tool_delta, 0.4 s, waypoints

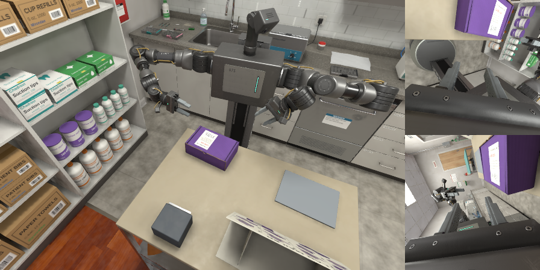R -70 716 865, 85 14 -50, -12 99 7, 50. L 282 664 748, -53 79 31, -68 -61 40, 51. Base. Camera 895, 1 72 69, 100 -1 0

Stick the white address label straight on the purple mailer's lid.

done
